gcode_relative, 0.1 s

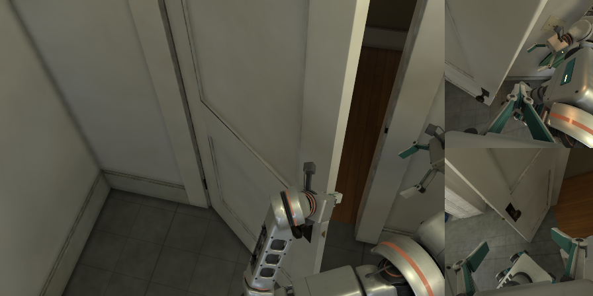R 318 51 1133, 32 58 -75, 76 -63 -16, 144. L 301 319 1278, 15 -69 -71, -88 -42 23, 0. Camera -170 798 2471, 53 -21 -82, -48 -87 -9

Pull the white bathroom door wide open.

T1 G91 G1 X0.0 Y0.0 Z0.0 A0.0 B0.0 C0.0 S143.9
T2 G91 G1 X-0.2 Y-12.0 Z4.6 A0.9 B-2.7 C3.0 S0.0
